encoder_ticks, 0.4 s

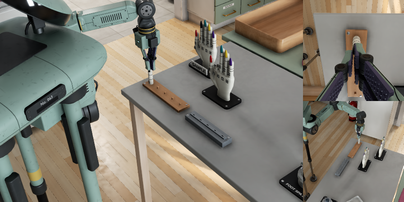R joints -63 103 79 107 73 97 -117, 681 63 104, -2 1 -100, 94 -33 -2, 2. Torso joints 593. Base. Camera -509 -884 1034, 63 51 -59, 58 -81 -7
1328,3225,2948,3269,2882,3151,718,2,593,0,0,2048

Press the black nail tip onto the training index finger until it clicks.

1330,3228,2946,3265,2877,3156,719,29,593,0,0,2048
